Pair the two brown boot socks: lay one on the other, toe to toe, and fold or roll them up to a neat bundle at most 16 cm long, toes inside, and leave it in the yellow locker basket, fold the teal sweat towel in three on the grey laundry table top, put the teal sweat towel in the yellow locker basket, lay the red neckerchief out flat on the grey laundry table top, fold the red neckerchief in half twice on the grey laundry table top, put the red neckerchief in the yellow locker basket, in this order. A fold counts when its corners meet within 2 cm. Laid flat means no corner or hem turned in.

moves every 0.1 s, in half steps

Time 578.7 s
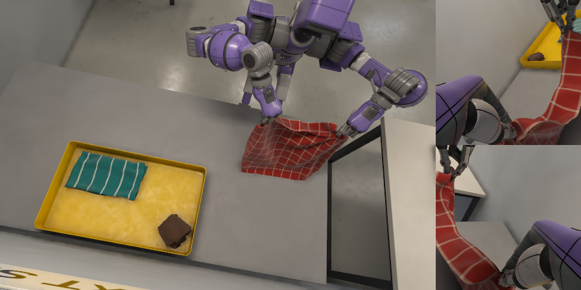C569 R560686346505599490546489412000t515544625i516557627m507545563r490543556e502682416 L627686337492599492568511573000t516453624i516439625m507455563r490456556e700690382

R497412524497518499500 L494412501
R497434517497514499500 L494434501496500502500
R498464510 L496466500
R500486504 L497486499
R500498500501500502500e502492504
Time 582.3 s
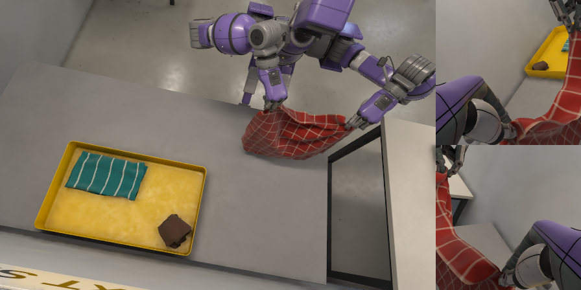C569 R560674349504599488539487409000t515544625i516557627m507545563r490543556e504674417 L626674337491599491568513572000t516453624i516439625m507455563r490456556e694682381

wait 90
R500500504 L500500504
R504502521 L504502521502500499500
R506506544503498501500 L509504545504502496500e518494513
R510508573508496503500 L515508573505504493500e528496520
R511514588508496503500e478514522 L518514589505504493500e534502523
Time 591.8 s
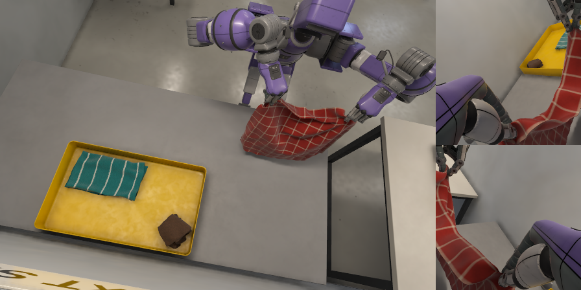C569 R561675358504599491540490409000t515544625i516557627m507545563r490543556e502675421 L627675346493600493569510572000t516453624i516439625m507455563r490456556e698682383

R506534555502496499500e476532514 L513534556502502499500e533518517
R496552506496498497500 L503550505496502504500e530534511
R487554448490500494500 L491554446494500510500e519540502
R483548410487502491500 L485550409490498512500
R480544394485504492500 L484544394487496513500
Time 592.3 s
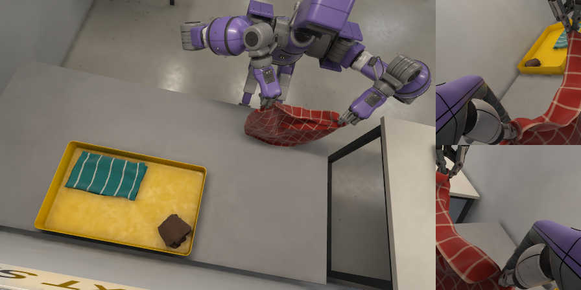C569 R560686355507599485541483410000t515544625i516557627m507545563r490543556e497684422 L627686343489599489569516571000t516453624i516439625m507455563r490456556e704690385

R480544394483504493500 L484542394487496513500
R482552397481504494500 L485550395487496513500
R482560402481504494500e501542484 L485562400484496513500
R483570408482504491500e499544489 L485574409484496513500e497528495
R483580412482506491500e501548488 L488580414484496513500e498554496
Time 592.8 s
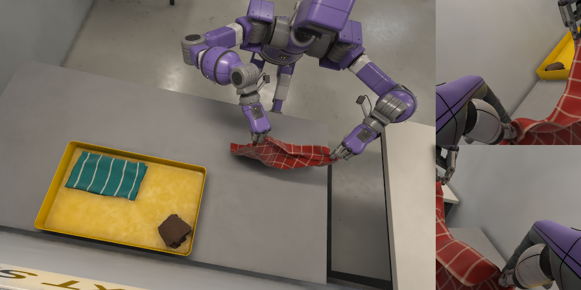C569 R555701328513595471536468412000t515544625i516557627m507545563r490543556e498695416 L623701317479595477564532570000t516453624i516439625m507455563r490456556e702700382

R483584419481506494500 L490582418486494512500e488562490
R486584420482504496500 L488586419486494512500
R487586421484504495500 L487584421486494512500
R485590422486506494500 L488590423487496509500
R486590424487506496500 L489592425490496507500
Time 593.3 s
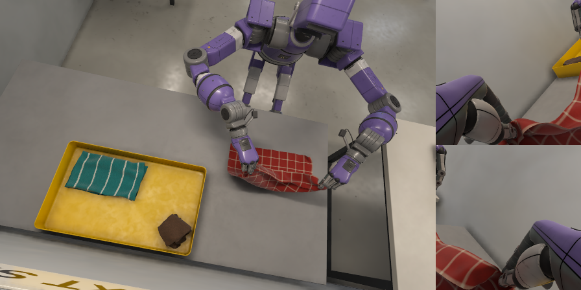C569 R552721309516589458531455416000t515544625i516557627m507545563r490543556e501709411 L620720297471590466557545569000t516453624i516439625m507455563r490456556e697715379

R487594426489504496500 L488596428492496506500
R489596429492504497500e537542470 L489596429492496506500
R489598434493504499500e543538465 L488598432493496504500
R490600440498502501500e550538466 L490600440498496501500
R491594451504502503500e553532464 L491594451503498496500
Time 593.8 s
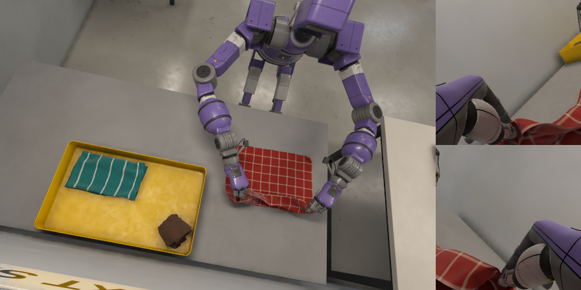C569 R548748289517586452527449418000t515543625i516557627m507545563r490543556e511720403 L616748277468586460553551568000t516453624i516439625m507455563r490456556e684726375

R493576463505502502500 L494576465504498496500
R495550476504502503500 L495550478503498496500
R496534484 L498534483
R498524487501500502500 L498524487501500497500
R499516494 L499516494
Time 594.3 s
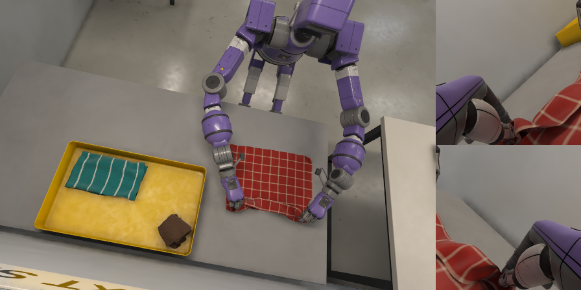C569 R547762283515588455527452416000t515543625i516557627m507545563r490543556e521725397 L615762271471588463554547569000t516453624i516439625m507455563r490456556e673730372

R501506497
hold
hold
hold
hold
R500498504 L502500504 B502500500
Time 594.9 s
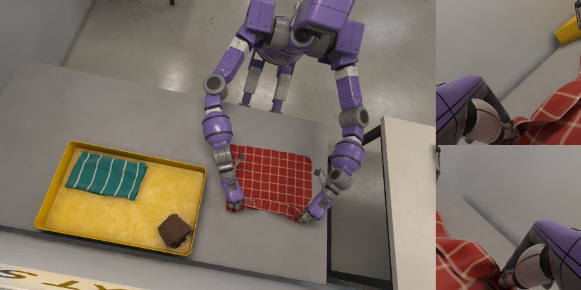C569 R547763283515588455527453416000t515543625i516557627m507545563r490543556e522726397 L615763271472588463554547570000t516453624i516439625m507455563r490456556e672730372

R502498508 L502500508 B504500500
R502500513 L502502513 B507500500
R503502519 L502500517e528496506 B510500500
R505502522 L505500522 B512500500
R504502525 L504500525 B513500500
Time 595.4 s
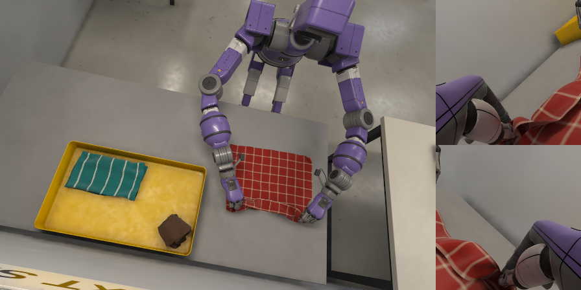C569 R547762283515588455527452416000t515543625i516557627m507545563r490543556e516725396 L615762271472588462554547569000t516453624i516439625m507455563r490456556e678730370

R505500527 L504502529 B514500500
R505500531 L505500531 B515500500
R506502530 L506502530 B515500500
R506502529 L506502529 B515500501
R506498529 L506498529 B514500501
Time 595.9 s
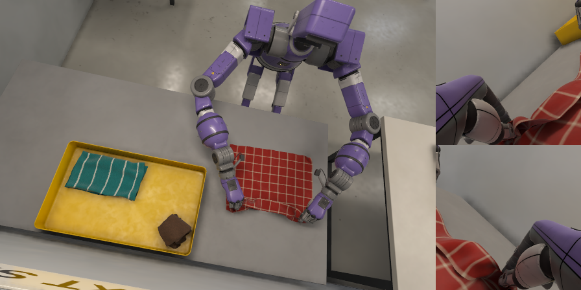C569 R547763282515588455527452416000t515543625i516557627m507545563r490543556e508727394 L615762271472588462554547570000t516453624i516439625m507455563r490456556e685731366

R505500527 L504500525 B513500500
R503502523 L503500523 B512500500
R505500518e489498510 L503498519 B510500500
R503500514 L502500513 B507500500
R503498510 L502500508 B504500500
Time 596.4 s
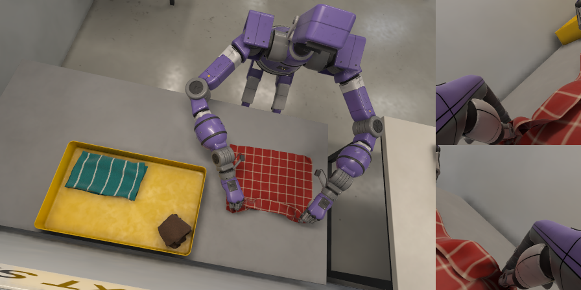C569 R547762282515588455528452416000t515543625i516557627m507545563r490543556e503727392 L615762271472588463554547570000t516453624i516439625m507455563r490456556e689732363

L501500506
hold
hold
hold
hold
hold
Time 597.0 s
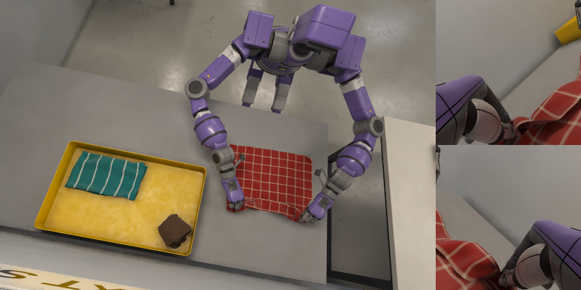C569 R547762282515588455528453416000t515543625i516557627m507545563r490543556e503728392 L616762271472588463554547570000t516453624i516439625m507455563r490456556e689732364

R495502482513500504500 L495502480512500492500
R491502464527500509500 L492502462521500485500
R490500454532500511500 L488500454526500480500
R491500460530500510500 L490502458526500480500
R495498478519500506500 L492498475516500487500
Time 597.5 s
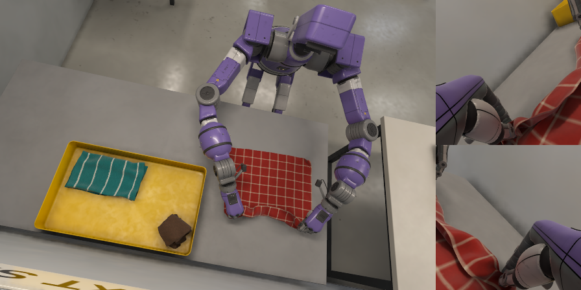C569 R545763274509597476530474408000t515544625i516557627m507545563r490543556e514720381 L614763262484597481560525576000t516453624i516439625m507455563r490456556e675725355

R498498492
hold
hold
hold
hold
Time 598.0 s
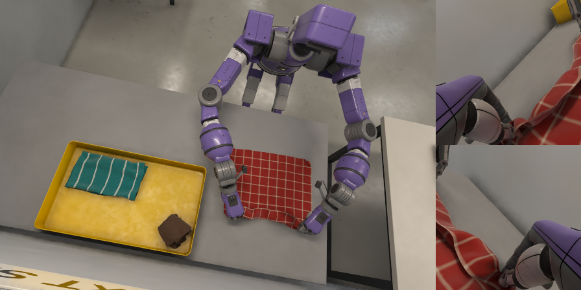C569 R545763274508597477530476408000t515544625i516557627m507545563r490543556e516719379 L614763262485597481560524577000t516453624i516439625m507455563r490456556e672724354

hold
hold
hold
hold
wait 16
R500498500t502524490i505471487 L500498500t502481491i504520492r500501501
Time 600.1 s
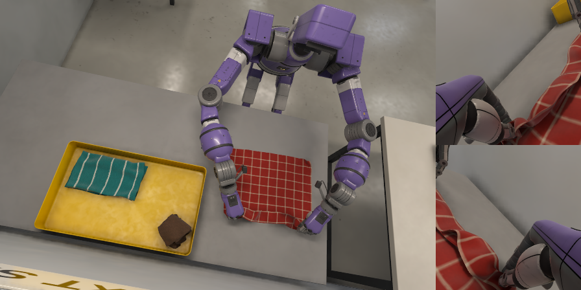C569 R545763274508597477530476408000t515544625i516557627m507545563r490543556e516719379 L614763262485597481560524577000t516453624i516439625m507455563r490456556e672724354

R500496500t501507496i502487495m500499504r500499504 L500496500t500497498i501508497m500502503r500502504
R500494500t500487499i499510499m500499506r500498508 L500494500t499517500i499493500m499501508r500501505
R500494500t499475500i498518499m500498508r500499507 L500494500t499522501i498486501m499501511r500502507
R500496500t500475499i499521499m500500504r500499506 L499494498t499525500i499484501r500502507
R500496500t500485499i500511499m500500502 L499494498i499492501m500500503r500501505
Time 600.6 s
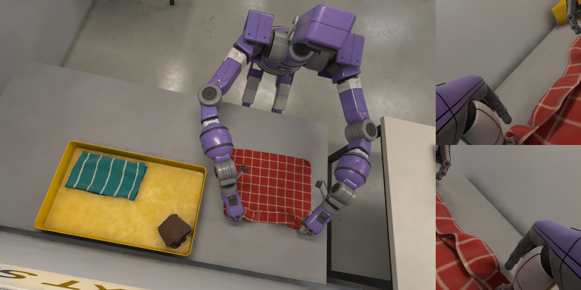C569 R545762274508597477530476408019t515523625i515572626m507543571r490541564e516718379 L614762262485597481560524577016t516473625i515428625m506457573r490460564e672723354

R500494500t500496499m500500502 L500494500m500500501
R500490500i500499500m500500504r500500501 L500492500t500503500
R500476500 L501476502
R503458505501502502500 L501456506502498499500
R511438526508516503500 L500436527509484495500
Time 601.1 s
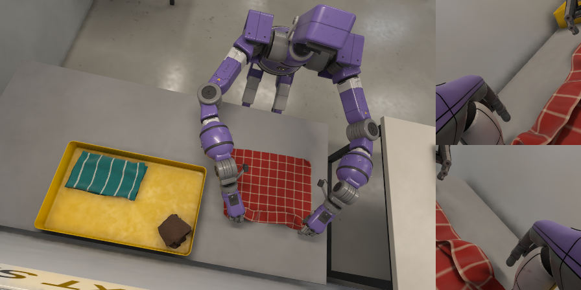C569 R545757274507597477530476408025t515519624i515575625m507543574r490540566e515716379 L614757263486597481559524577025t515481624i515425626m506457574r490459566e673721353

R519428551518530504500e474436511 L499428552515470490500
R521438568525542505500 L502438571521460487500
R521456572527546504500 L505454576523454488500e519456502
R519472560523538502500 L503470563522460491500e506464499
R513482543518526500500 L502482544517472494500
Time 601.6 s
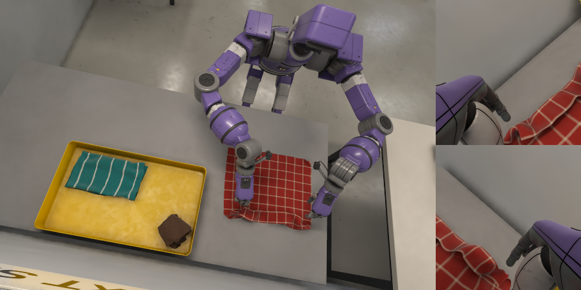C569 R550743291500600494497494400025t515519624i515575625m507543575r490540566e510702381 L615742279498600495531505595025t515481624i515425626m506457574r490459566e679710354

R507492523511514499500 L500492522
L500498509505496497500
hold
hold
B501500500
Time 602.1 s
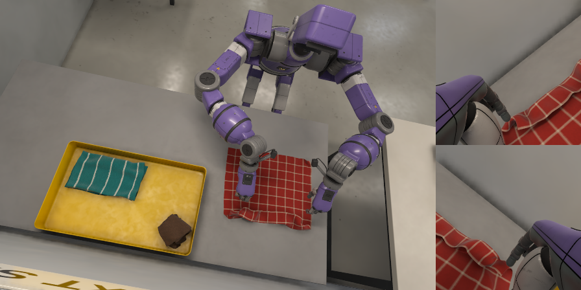C569 R551742294500600499491499400025t515519624i515575625m507543575r490540566e511701381 L615741283500600500525500597025t515481624i515425626m506457574r490459566e678709353

B509500500
B522500500
B530500500
B527499500
hold
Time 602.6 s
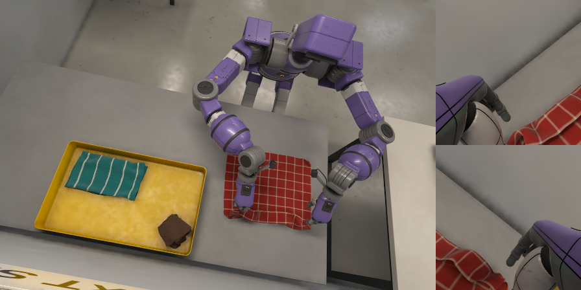C569 R549742283500600499491499400025t515519624i515575625m507543575r490540566e509701371 L613742271500600500525500597025t515481624i515425626m506457574r490459566e676709343

L499494507
L501492511498500501500
hold
hold
hold
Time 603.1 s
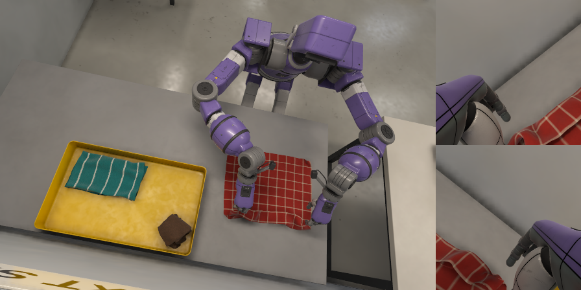C569 R549742283500600499491499400025t515519624i515575625m507543575r490540566e509701371 L613742272500600500525500597025t515481624i515425626m506457574r490459566e676709343

hold
L500498500
hold
R500500500
Rt500499501 Li500502499
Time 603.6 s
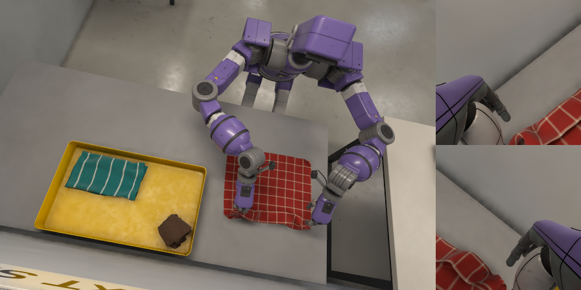C569 R549742283500600499491499400025t515519624i515575625m507543575r490540566e509701371 L613741272500600500525500597025t515481624i515425626m506457574r490459566e676709343

R508508503497502499500t500505501i500494500 L496508506498498501500t500494500i500508499
R522522507494504501500t500511500i500488500 L489522514494496501500t500488500i501513500
R539542516487506502500t500513500i500488500 L480542528487494502500t500489500
R556558521483510502500t500505499i500496499m500500499 L473560540482490505500t500498500i500502500
R556572521483510502500t501512497i502489497m500500497r500500498 L475574539482490505500t501490498i501510497m500500498r500500498
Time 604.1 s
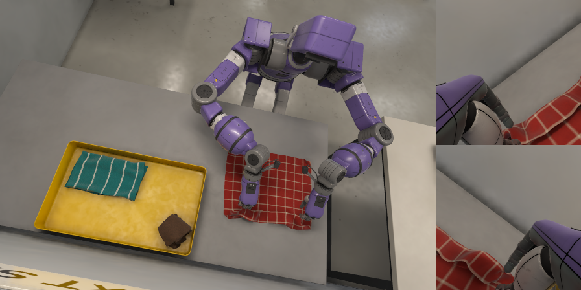C569 R556750286499600491486491401008t515530624i515563625m507543574r490540566e509706371 L609749277498600491520509597009t515471624i516437626m506457574r490459566e679715345

R541578515487508502500t500502500i500498500m499500500r499500500e511542495 L482582527488494504500t500497500i500502500m500499500r500501500
R520568508t500505499i501494499m499500500r500500499e509530495 L491568513494496501500m500500501r500500501
R505548502t501511496i502488496m500500498r500500497 L496548506t500497499i500503499m500500501r500500501
R502530499t499500500i500499500m500500501r500500501 L498530501500500500500t501487496i502514495m500500497r500500497
R500520500t500504499i500497499m500500499r500500499 L500520500t499501501i499498501m500500499r499500500
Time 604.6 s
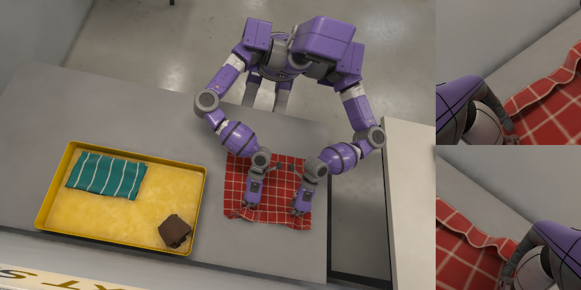C569 R562765288497599485483485403000t516540622i517553623m506543572r490540564e511713370 L606765281497599485517515597000t516463622i517446623m506456574r490460565e680724346

R500514500t499493503i498509503m500500502r500500502 L500514500t499505502i499493502m500500501r500500501
Ri499507502 Lm500500502
Rt500492502r500500502 Lt500506501
R498506501500500500500t500492502 Lt500507501
Rt500491502 Lt500508502
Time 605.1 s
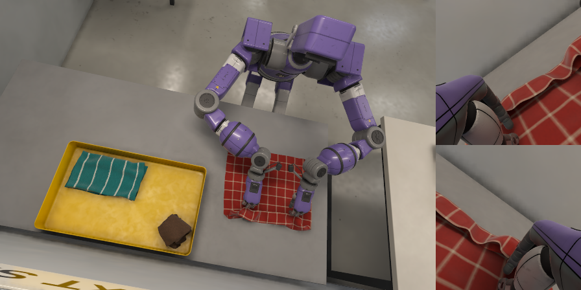C569 R562766287498599485483485403000t515537623i516561625m506543574r490540566e511714370 L606766281497599485517515597000t515463623i516439625m506456574r490460566e680724347

Rt500491502 Lt499508502
Rt499490502 Lt499509502
Rt499490502 Lt499509502
R500502500500500500500t499490502 L500502500500500500500
Rt499490502 Lt499509502
hold
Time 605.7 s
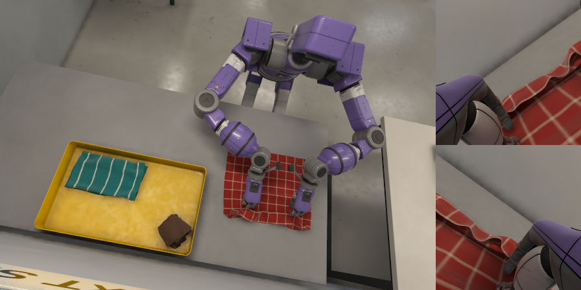C569 R562765287498599484483484403007t515530624i516561625m506543574r490540566e511714370 L606765281497599485517516597006t515468624i516439625m506456574r490460566e680724347

R500504500 L500504500t500507502
hold
Rt500488501i499507500 Lt500513501i499493500
Rt500482500i499512500 Lt500520500i499488500
Rt500475499i499516500 Lt500527499i499483500
Rt501471497i500517500 Lt501531497i500482500
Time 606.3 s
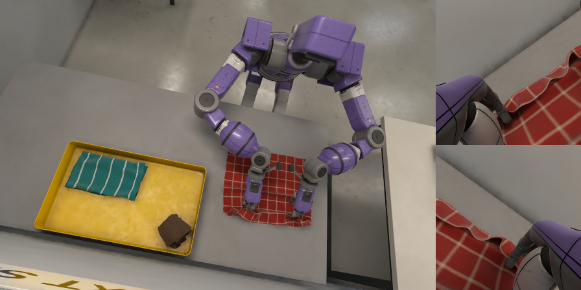C569 R562764287498599484483484403030t515515624i515575625m506543574r490540566e511714370 L606764281497599485517516597030t515485625i515425625m506456574r490460566e680724346

Rt501469496i500518500 Lt501533495i500482500
Rt501468494i500518500 Lt501533494i500483500
Rt503471493i500516500 Lt503529493i500485500
Rt503478493i500514499 Lt503521492i500486499
Rt501490496 Lt501510495
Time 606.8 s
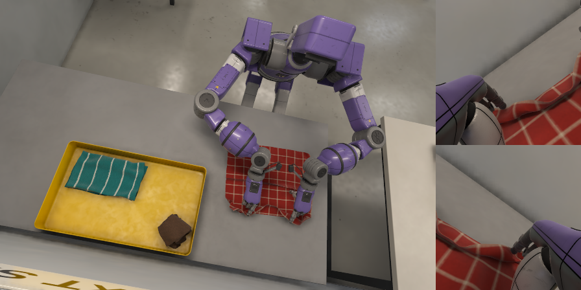C569 R562765287498599485483485403083t517475618i515602625m506543574r490540566e511714370 L606765281497599485517515597086t518528616i515398625m506456574r490460566e680724346

Rt499498498 Lt500503498
R500506500t499501500 L500502500500500500500t499495503
R499506498501500502500t499507503 L501504497502500499500t499491505
R498506496503500501500t498510505 L500504496502500499500t498487506
R497506495504500500500t498513506 L499504494504500498500t498485506
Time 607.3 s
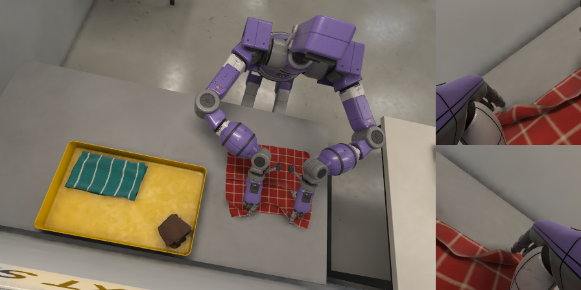C569 R562766287498599487483487402083t516475617i515602625m506543574r490540566e511714369 L606766281498599487517513598083t516524617i515396624m506456574r490460566e679724346

R498506492504500498500t498515507 L498506492504500498500t498484507
R497504490502500499500t499516507 L500506491503500501500t499485506
R497506490503500501500t500516506 L500506491502500499500t500486505
R497508490t501515505 L502508490502500499500t501487504
R497508490500500500500t501514504 L499508489502500499500t501488503
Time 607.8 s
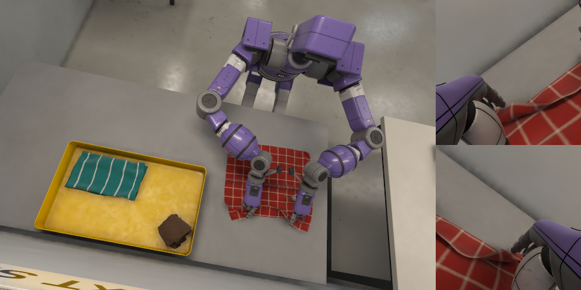C569 R562765286498600491483491402070t514487623i515602625m506543574r490540566e513713368 L606765279498600491517509598070t514511623i515396624m506456574r490460566e677723345

R497508490500500500500 L499506489
R497510490500500500500t501511503 L497506490500500500500t502491502
R498510492500500500500t501509502 L500506491500500500500t502495502
R496510493t502507502 L500506491500500500500t502498501
R495510491 L499506489t501502500
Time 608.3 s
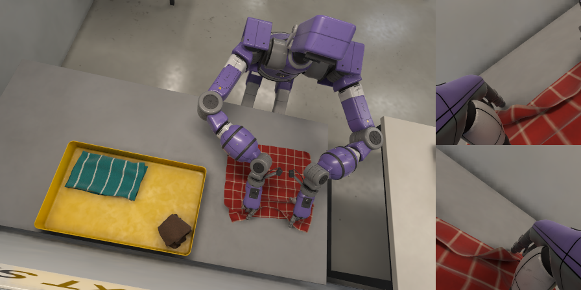C569 R561765284499600493483493402065t514493624i515602625m506543574r490540566e514713367 L606766278499600493517507598067t515508623i515396624m506456574r490460566e675723345

R497510490500500500500t502505501 L497506490500500500500t501503499
R497510490t502505501 L497506490t501505498
R498508492 L498504492500500500500
R498508492t502504501 L498502492
R498508492498500501500 L498502492
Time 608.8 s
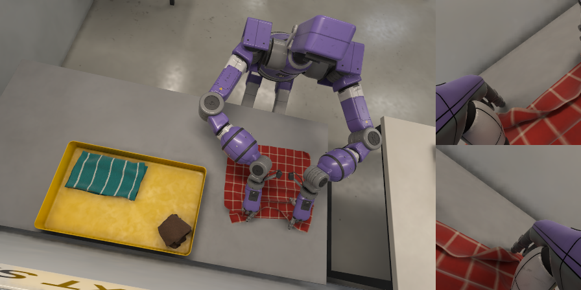C569 R561765282499600494483494402066t515492624i515602625m506543574r490540566e516713366 L605766275499600494517506598074t515515620i515396624m506456574r490460566e674723344

R496508493t501503501 L500502491500500500500
R496508493500500500500 L500500491
R498506492t501504501 L498500492t500499501
R498506492t500504501 L498500492500500500500
R498506492 L499500494t499498502
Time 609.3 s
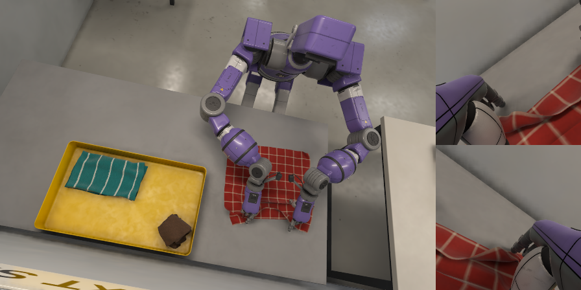C569 R561765280499600495483495402067t516490624i515602625m506543574r490540566e517713366 L605766274499600494517506598073t515514621i515396624m506456574r490460566e672722344

R498506492 L499502494t499496502
R498506492500500500500 L498502492
R498506492t500503501 L498502492t500496501
R498506492 L498502492500500500500t500496501
R496504493 L498502492
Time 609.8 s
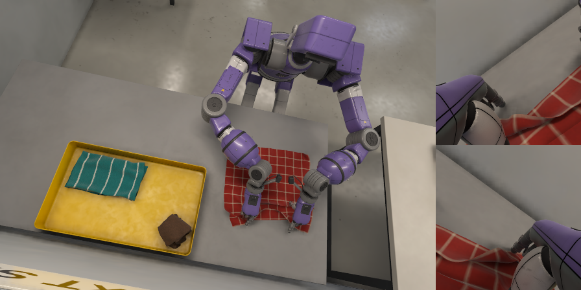C569 R560766278500600495483495402069t516489623i515602625m506543574r490540566e518713365 L605766272499600495517505598071t515512622i515396624m506456574r490460566e671722343

R496504493 L498502492
R498504492 L499502494500500500500
R499504494 L499502494t500501499
R491502487504500500500t499504501 L504500485506500499500t500503499
R479498472511500499500 L511496468513500498500
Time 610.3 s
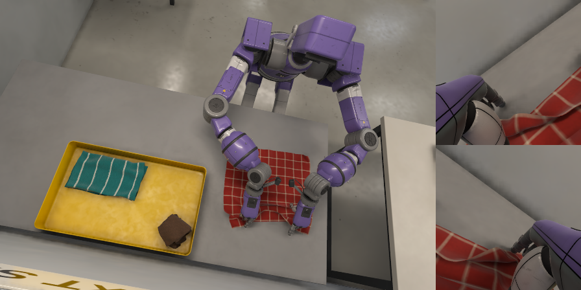C569 R559766276500600498483498401066t515492624i515602625m506543574r490540566e520713364 L605766269500600498517502598072t515513622i515396624m506456574r490460566e669722342

R466496464513500498500 L520494456513500498500t500500501
R452496464t500498499 L530494453t500498502
R443496471t500496499 L541498457t500497502
R435498479e493494504 L551500463
R433500487 L557500471
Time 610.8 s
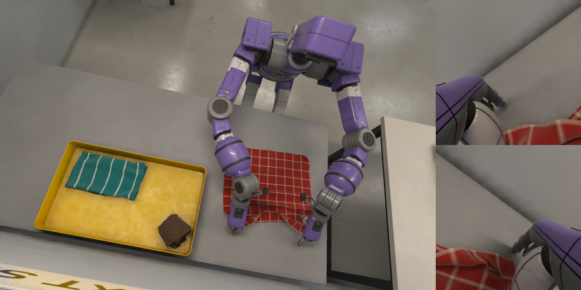C569 R545765269500600503483503401068t515490624i515602625m506543574r490540566e524712362 L615765258500600503517497598069t515510624i515396624m506456574r490460566e664719341

R431498492 L562498476
R442486496 L553484480e519484502
R458462497 L537462485
R479442502 L521444496
R495440512 L507442510
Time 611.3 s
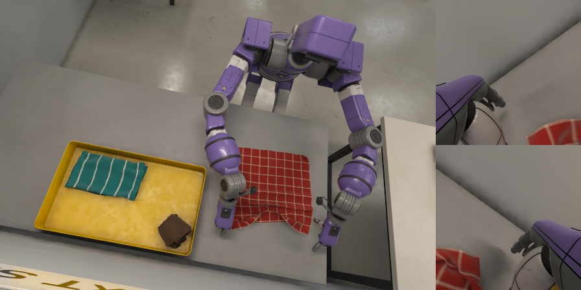C569 R534758268500600503483503401068t515490624i515602625m506543574r490540566e520709364 L625758254500600502517498598069t515510624i515396624m506456574r490460566e669715341

R512446523498498501500 L496444522500502500500
R526454534498496501500 L482452536500506500500
R532460540500494500500 L478460545500506500500
R535460543500494500500e469476523 L475460548498506501500
R535462543500494500500e475476517 L478462545498506501500
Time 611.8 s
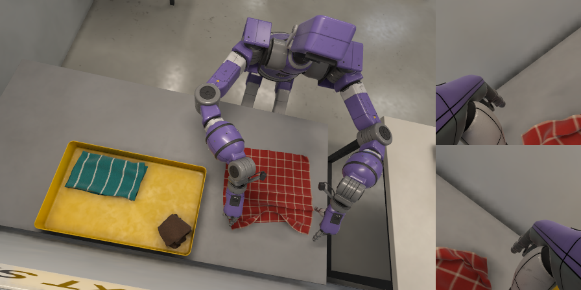C569 R541744278500600501487501401068t515490624i515602625m506543574r490540566e512704369 L621744265500600501522499598069t515510624i515396624m506456574r490460566e676711343

R536460545500494500500e478478518 L477460548500506500500
R532464540499494498500 L478464545500504500500
R530466537 L478468540500504500500
R522480525500496500500 L487480527500504500500
R510488511 L493488513
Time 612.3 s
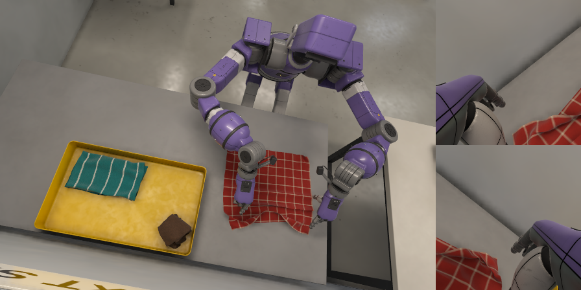C569 R548736287500600499492499400068t515490624i515602625m506543574r490540566e507699372 L616736275500600499526501597069t515510624i515396624m506456574r490460566e679708344

hold
R500500500
hold
R501506493497502499500t500508501i500494501 L502504495498500501500t500493501i500505501
R499512480491502500500t500513501i500489501 L504512487492498502500t500487501i500511501
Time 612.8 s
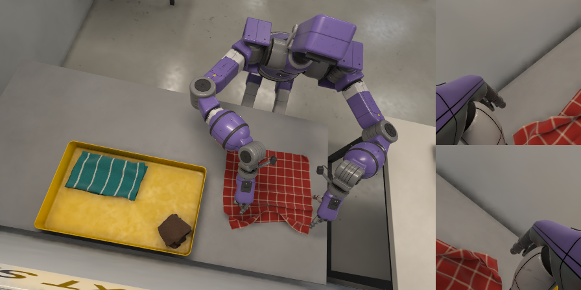C569 R548737286500600498491498400061t515494625i515597626m506543574r490540566e507699372 L616737274500600499526502597063t515506624i515400625m506456574r490460566e679708344

R497518472485502501500t500513500i500490500 L505520479486496503500t500487500i500513500
R497522468480504501500t500510500 L506524477482496505500t500490500i500511500e517514507
R495526464479504502500t500510500i500494499 L507524474482498505500t500490500i500512500
R497524463479504504500t500513500i500490500e504516498 L507522474482498505500t500487500i500513500
R497524463477504503500t500511500i500489500 L507526474482496505500t500488500i500512500
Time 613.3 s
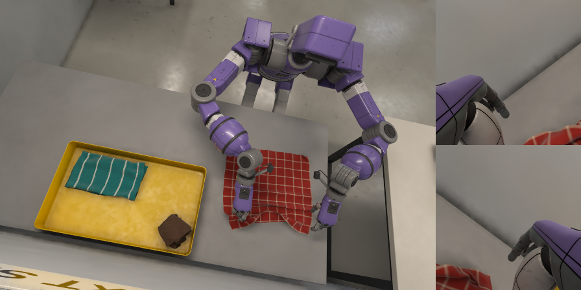C569 R547742277498598482488482402038t515511625i515585626m506543574r490540566e508704371 L617742268497599484523516596037t515489625i515419625m506456574r490460566e682712346

R497524463479504502500t500510500i500489500 L509526473482496505500t500490500i500505500
R496526466479504504500t500500499i500498500 L507526474482496505500t500498500i500505500
R495524464479504504500t501508499i501490499m500500498r500500498 L507524474482496505500t500498500
R497524463479504502500t500501500i500496500m500501500r500499500 L507526474481496503500
R495524464479504502500t500503500m500500501r500500501 L507524474481496503500t501490498i501510498m500500498r500500498
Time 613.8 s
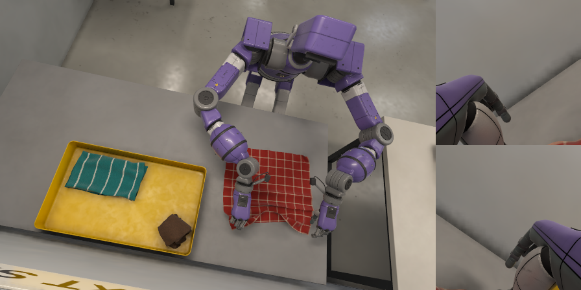C569 R546749265494592462485462409021t515521624i515572625m506544573r490540566e510711370 L620749259494594467518534592023t515480625i515427625m506456574r490460566e684719347

R496524466479502504500t500506499i500492499m499500500r500500499 L505524475482498505500t500498500i500502500m500501500r500500499
R498522470481502503500t499500500i499500500m500500501r500501500 L504522478484498504500i500499500m500500501r500500501
R499518476486502503500t500499500i500502500 L504516482487498502500m500500501r500500501
R499508489492502502500t500497501r500500501
hold
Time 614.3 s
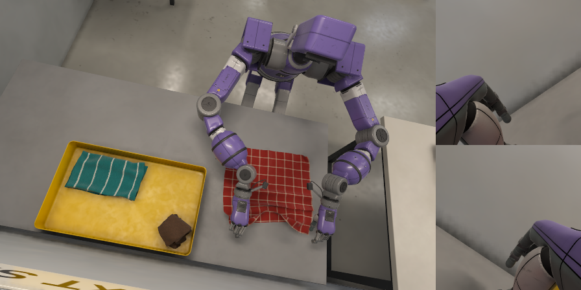C569 R545753259491587451485451414021t515522624i515572625m506544575r490541566e514718368 L621753254492590457516543589021t515479625i515428625m506457574r490460566e684724348

hold
R500500500
L500502500
hold
hold
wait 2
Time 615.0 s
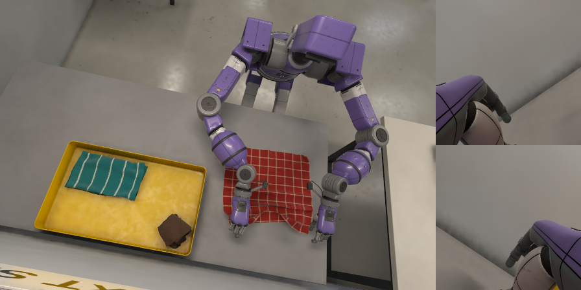C569 R545753259491587451485451414022t515521625i515573625m506544575r490540566e514718368 L621753254492590457516543589021t515479625i515428625m506457574r490460566e684724348

R496520497e502504499 L499520498
R496540496e504514500 L499540498
R496546496e506520499 L499546498500498500500
R498536496497498499500e504520503 L499536498498498501500
R499528498 L499526498
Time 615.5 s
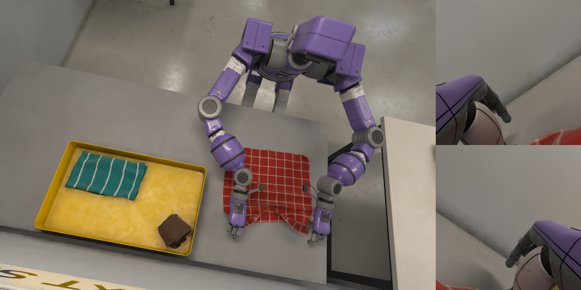C569 R544762258492587451485450415022t515521625i515573625m506544575r490540566e515721368 L620762254492590457515544589021t515479625i515428625m506457574r490460566e683728349

R499520498 L500520500
R499512498 L500512500
Lt500501500
Rt500497500
Lt500503500
Rt500496500
Rt500495501 Lt500504500
R496504496t499495501 L501504493
